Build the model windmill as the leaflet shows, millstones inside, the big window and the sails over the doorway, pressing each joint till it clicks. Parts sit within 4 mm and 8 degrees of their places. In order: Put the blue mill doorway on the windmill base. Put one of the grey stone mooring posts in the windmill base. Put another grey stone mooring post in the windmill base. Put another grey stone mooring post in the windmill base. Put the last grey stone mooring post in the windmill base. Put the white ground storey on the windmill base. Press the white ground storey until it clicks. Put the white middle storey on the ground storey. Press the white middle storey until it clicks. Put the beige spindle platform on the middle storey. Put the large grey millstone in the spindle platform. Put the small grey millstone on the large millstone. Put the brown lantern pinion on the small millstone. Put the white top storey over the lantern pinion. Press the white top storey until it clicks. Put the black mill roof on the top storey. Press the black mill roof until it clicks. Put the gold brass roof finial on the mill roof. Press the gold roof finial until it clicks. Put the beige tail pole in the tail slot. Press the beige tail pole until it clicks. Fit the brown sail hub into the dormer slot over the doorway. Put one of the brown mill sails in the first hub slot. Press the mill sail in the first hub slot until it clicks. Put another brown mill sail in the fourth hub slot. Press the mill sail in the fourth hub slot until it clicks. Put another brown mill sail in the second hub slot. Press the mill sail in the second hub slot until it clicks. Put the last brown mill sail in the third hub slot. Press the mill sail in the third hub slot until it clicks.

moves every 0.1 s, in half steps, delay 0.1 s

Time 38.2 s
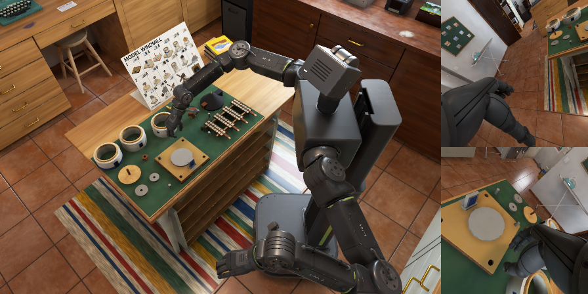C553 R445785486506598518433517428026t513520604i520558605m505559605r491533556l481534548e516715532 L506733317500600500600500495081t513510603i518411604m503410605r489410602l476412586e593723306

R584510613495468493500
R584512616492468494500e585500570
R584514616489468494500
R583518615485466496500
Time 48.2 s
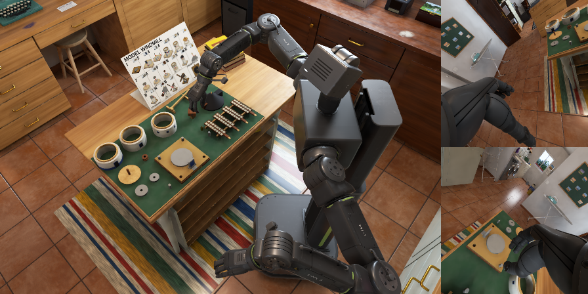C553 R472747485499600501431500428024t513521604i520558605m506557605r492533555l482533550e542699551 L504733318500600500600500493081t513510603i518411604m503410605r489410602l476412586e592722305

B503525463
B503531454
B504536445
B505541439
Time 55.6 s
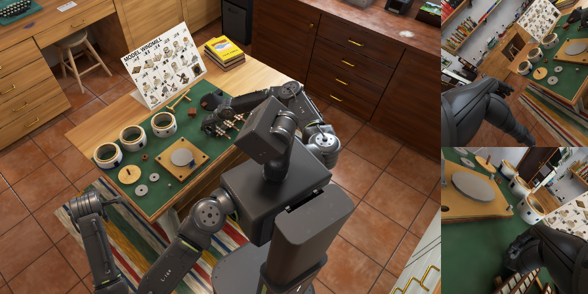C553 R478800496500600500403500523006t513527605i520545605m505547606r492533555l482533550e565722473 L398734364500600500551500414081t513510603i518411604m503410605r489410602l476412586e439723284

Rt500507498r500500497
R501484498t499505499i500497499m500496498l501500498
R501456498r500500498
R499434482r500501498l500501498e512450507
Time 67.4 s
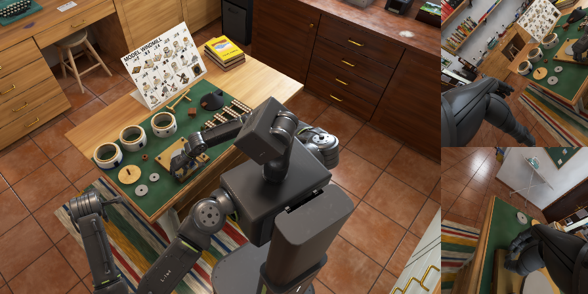C553 R448798434500600502404500471020t512523605i520555606m505555606r492535550l482534545e541739460 L398734365500600500551500414081t513510603i518411604m503410605r489410602l476412586e439723284

Rr500500502l500500501 Lt500502499i500498499
Rl500500501 Lt500507497i500491496m500495498r500498499l500499499
Rr500500502l500500501 Lt498514492i500486492m500487493r500492496l499495497
Rr500500502l500500501 Lt499516489i500483488m500485490r500484490l499489491
Rl500500501 Lt498513490i500486489m500485489r500483488l499486488
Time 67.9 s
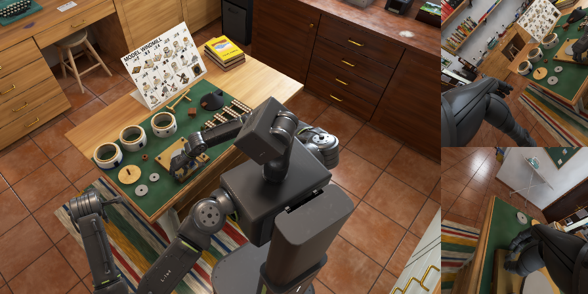C553 R448798435500600502404500471022t512522605i520556606m505557606r492534553l482533547e541739460 L398734364500600500551500414081t512517600i518404601m503405603r489407601l476412586e439723284

Rl500500501 Lt499508493m500490492l498487487
Rr500500501l500500501 Lr500494494
Lm500498498
Rm500499500l501500501 Lt502500500i500503502m500502501r500501501l501501501
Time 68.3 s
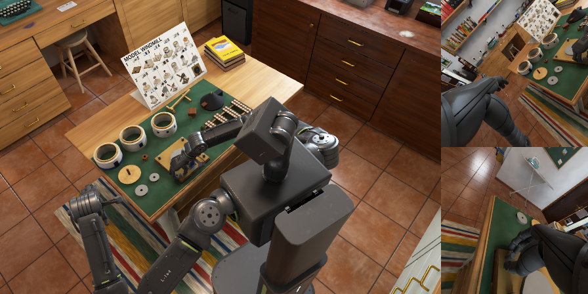C553 R448798435500600502404500471022t512522605i520556606m505557606r492534555l481533549e541739460 L398734364500600500551500414081t511531590i518390591m503390592r489390589l475397573e439723284

R503480500t500499500i500501500m500501500 L502502504506504502500t502494505i500509507m500508506r500507506l502507508
R503456500 L498506512513508503500t502489508i500513509m500512509r500511509l502511510e506518499
R514434508500508500500 L497512520522512505500t501489508i500513509m500512509r500512509l501511509e510536500
R529422521497518500500 L493516528529518508500i500513508m500512508r500512508l500510507e513550503
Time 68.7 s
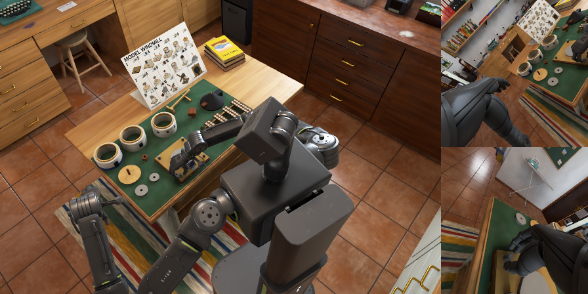C553 R448795435500600502404500471023t512522605i520557606m505557606r492534555l482533549e541738461 L398734365499600503550503413081t513526594i518398597m503397597r489396593l476404579e439724284

R553426542497526500500 L493518538535520510500t500495503i500512506m500512506r500513506l500510506e513560510
R575442563498528499500 L493520543538522510500t500495502i500514503m500513503r500513503l500508505e512568517
R593460576498524499500 L493522551538524510500t500494503i500512502m500513501r500512501e507568523
R602472584498522499500 L491524557538524510500t500493504i500510500m500512500r500511500l500503502e503560525
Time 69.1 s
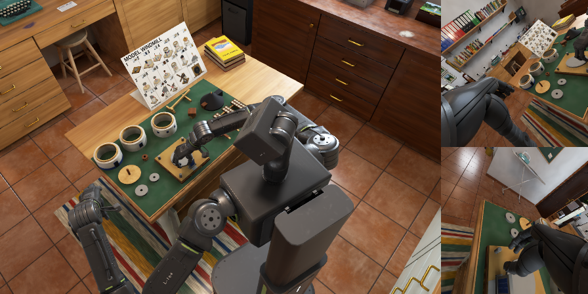C553 R455783441499600501401500483023t512521605i520557606m505558606r492534555l482533549e550732467 L396738372496598522539521410081t513517600i518415605m503412605r489412602l476416588e441733285

R606480585498518499500 L490526564540524511500t499492504i500511500m500512500r500512500l501506503
R608482583498518499500e612474523 L488528570540524511500t500488502i500511500m500512500r500512500l501510503
R608482583498516499500e611474515 L488530580540524511500t500489501i500512500m500512500r500512500l500510502
R609482582498516499500 L486534588540524511500t500490500i500511500m500512500r500512500l500511501
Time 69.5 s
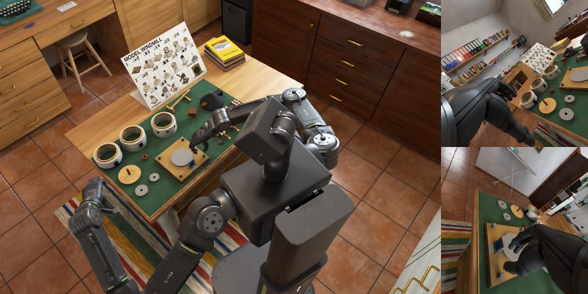C553 R473779455500600501400500495023t512521605i520557606m505558606r492534555l482533549e569729472 L394742383496590544524543413065t513506604i518429605m503428605r489427602l477423591e441742290

R609482582498514499500 L483538602537524512500t500489500i500505500m500505500r500505500l500511500
R609480582500514497500 L478542611532522511500t500487500i500504500m500505500r500505500l500504500
R607478580500514497500 L475544615527518511500t500488500l500504500
R608476579498514499500 L472546616520514511500t500489500
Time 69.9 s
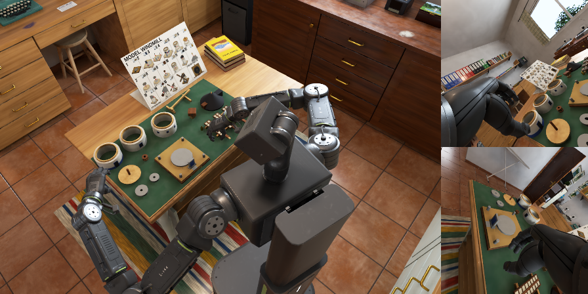C553 R491776469500600500400500504023t512521605i520557606m505558606r492534555l482533549e589725472 L391748401499578563509562422042t513492605i518439605m503438605r489437602l477436592e436748300

R607476578498512499500 L469550616511510509500t500492499i500505499m500503499
R605474576500512500500 L465552615505506507500t499500500i500501500m500501500l500500499
R590476564500510500500e568474475 L461556612495500506500t500499500l500501500
R570480551500508500500 L457560609486496504500t500499500i500498500m500499500
